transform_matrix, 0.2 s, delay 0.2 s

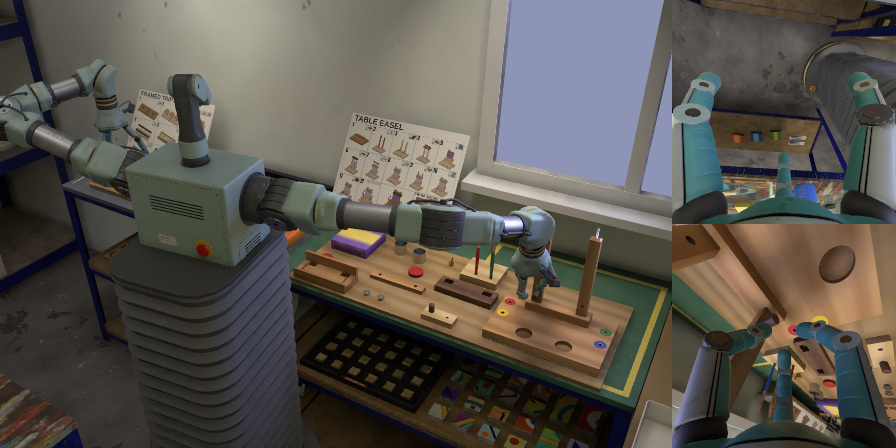R 345 -741 134, 33 0 -94, -30 95 -11, 33, tips 0 -25 147, 22 12 146, -21 13 147. L 242 459 351, 0 0 -100, 48 -88 0, 142, tips 0 82 147, 71 -41 147, -71 -41 147. Base. Camera -1095 -900 1131, 78 38 -50, 42 -91 -3
right matrix: -0.895 -0.303 0.327 0.345 -0.321 0.947 -0.003 -0.741 -0.309 -0.108 -0.945 0.134; gripper: 0.033; thumb: 0.000 -0.025 0.147; index: 0.022 0.012 0.146; middle: -0.021 0.013 0.147
left matrix: 0.879 0.477 0.000 0.242 0.477 -0.879 -0.002 0.459 -0.001 0.002 -1.000 0.351; gripper: 0.142; thumb: 0.000 0.082 0.147; index: 0.071 -0.041 0.147; middle: -0.071 -0.041 0.147
base: 0.000 0.000 0.000

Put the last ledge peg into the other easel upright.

right matrix: -0.991 -0.001 0.135 0.328 0.029 0.975 0.222 -0.683 -0.132 0.224 -0.966 0.129; gripper: 0.034
left matrix: 0.879 0.477 0.000 0.243 0.477 -0.879 -0.004 0.459 -0.002 0.003 -1.000 0.351
